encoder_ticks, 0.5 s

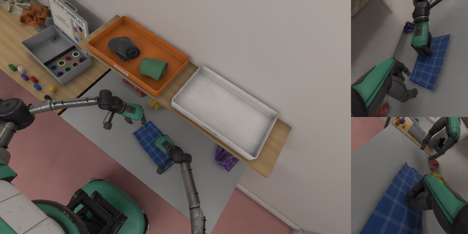R joints 78 41 -91 85 109 -39 -50, 532 -57 14, 3 12 -99, 23 97 12, 0, tips 8 48 121, 19 43 123, 6 44 73, -10 41 65, -22 39 59. L joints 68 46 -64 99 76 -57 -10, 545 95 105, 2 -3 -100, -57 82 -3, 25, tips 15 -19 124, 15 -74 125, 7 -44 75, -10 -40 66, -22 -39 59. Torso joints 220. Base. Camera 322 -179 978, 38 15 -91, 58 -81 11
2938,2514,1009,3014,3286,1603,1478,0,8,48,121,19,43,123,6,44,73,-10,41,65,-22,39,59,2821,2576,1321,3175,2915,1396,1937,25,15,-19,124,15,-74,125,7,-44,75,-10,-40,66,-22,-39,59,220,0,0,2048

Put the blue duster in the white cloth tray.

2956,2511,1003,3021,3271,1588,1500,43,10,5,124,14,93,126,6,44,74,-10,41,66,-21,39,60,2820,2576,1321,3175,2915,1396,1937,25,15,-19,124,15,-74,125,7,-44,75,-10,-40,66,-21,-39,60,220,0,0,2048
